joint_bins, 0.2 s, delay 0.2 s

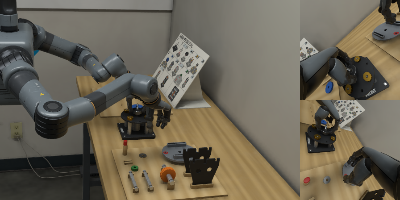R joints 30 74 -30 118 77 -58 4, 566 -235 994, 0 1 -100, 76 64 1, 40, tips 16 18 123, 26 75 125, 6 75 125, -13 40 67. L joints 56 34 -65 114 27 -94 81, 544 -18 968, 1 3 -100, -100 -1 -1, 34, tips 16 -18 124, 25 -68 125, 6 -69 124, -14 -43 57. Torso joints 672. Base. Camera 171 -1664 1723, 23 89 -39, 97 -22 6

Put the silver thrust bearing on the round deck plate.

128 128 128 128 128 128 128 106 128 128 128 128 128 128 128 128 128 128 128 128 128 128 127 127 127 129 128 51 128 128 128 128 128 128 128 128 128 128 128 128 128 128 128 128
